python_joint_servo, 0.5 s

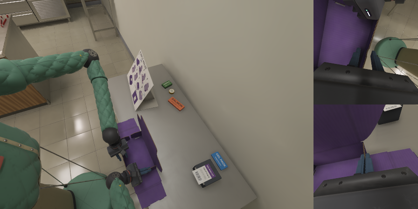R joints 60 41 -119 122 -21 -85 114, 589 -124 863, 89 1 -46, 1 -100 0, 2. L joints 64 38 -109 125 45 -57 13, 473 6 867, 7 -33 -94, -100 -9 -4, 32. Torso joints 870. Base. Camera 528 -328 1814, 26 53 -81, 91 -41 2
right.servo_j([1.047, 0.713, -2.071, 2.121, -0.370, -1.485, 1.995])
right.gripper.move(0.002)
left.servo_j([1.121, 0.672, -1.903, 2.184, 0.786, -0.993, 0.223])
left.gripper.move(0.032)
torso.move(0.870)
base.move(0.000, 0.000, 0.000)

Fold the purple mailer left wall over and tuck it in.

right.servo_j([1.047, 0.712, -2.069, 2.112, -0.345, -1.470, 1.993])
right.gripper.move(0.000)
left.servo_j([1.009, 0.809, -1.804, 2.363, 0.502, -1.105, 0.607])
left.gripper.move(0.050)
torso.move(0.869)
